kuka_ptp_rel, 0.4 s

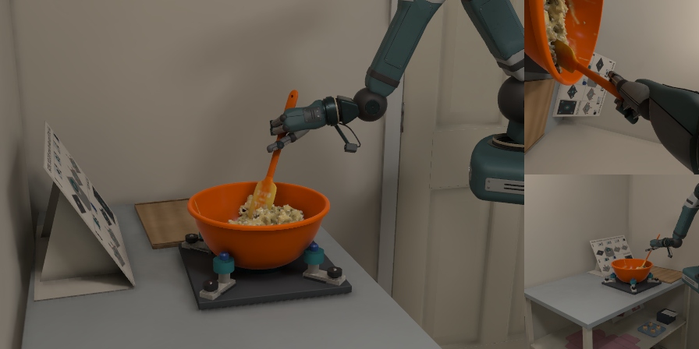R joints -23 23 134 -56 -65, 590 204 256, 90 -21 -38, 31 93 22, 0, tips 64 97 78, 24 47 57, 6 44 52. Torso joints 712. Base. Camera 29 1611 606, 36 -89 -28, -93 -38 0

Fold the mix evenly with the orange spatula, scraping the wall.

PTP_REL {A1 -9.17, A2 -1.44, A3 6.75, A4 -9.03, A5 -7.16}
